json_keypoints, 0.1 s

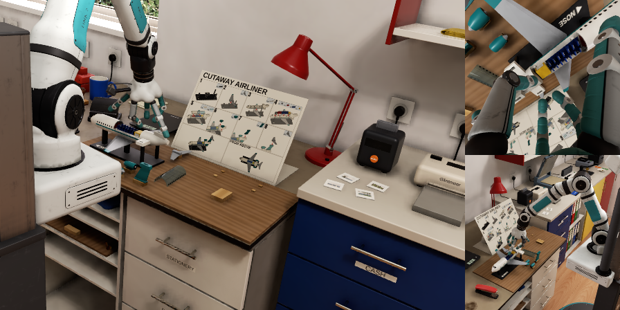R 556 232 152, 25 12 -96, 96 8 26, 37, tips 0 -27 146, 112 -36 130, 16 21 147, -15 22 147, -113 -37 129. Base. Camera -449 -786 661, 77 51 -39, 60 -79 13
{"arm": {"points": [526.5, 217.4, 267.0, 528.8, 229.6, 144.3, 583.7, 234.0, 159.0], "thumb": [0.0, -26.5, 146.4], "index": [112.0, -36.1, 130.1], "middle": [15.6, 21.3, 146.7], "ring": [-15.4, 21.8, 146.9], "little": [-113.3, -36.9, 128.8]}, "base": [0.0, 0.0, 0.000]}

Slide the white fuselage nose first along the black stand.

{"arm": {"points": [545.5, 201.4, 269.8, 530.6, 204.1, 147.4, 587.2, 209.5, 154.0], "thumb": [0.0, -26.1, 146.8], "index": [112.8, -36.5, 129.3], "middle": [15.7, 21.3, 146.7], "ring": [-15.7, 21.2, 146.4], "little": [-113.9, -36.8, 128.1]}, "base": [0.0, -0.1, 0.000]}
